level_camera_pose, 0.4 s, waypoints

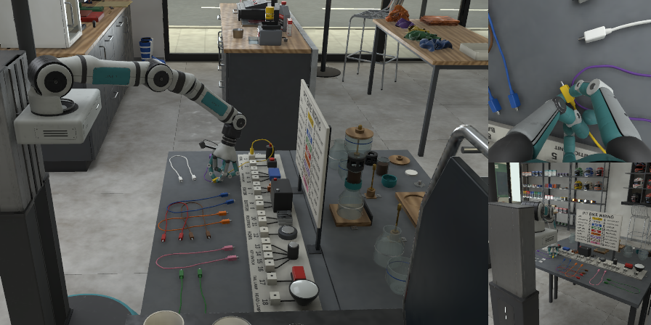R -93 1005 1913, -29 92 -25, 70 38 60, 38, tips 0 28 99, 11 -3 142, 16 21 108, -16 21 108, -13 -2 144. Base. Camera 1022, 1 44 90, 100 -2 0
R477751728471592475570538560038t500500500i500500500m500500500r500500500l500500500 B500500500

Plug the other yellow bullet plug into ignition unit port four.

R477746728475592470572538558038i490502493l513500492
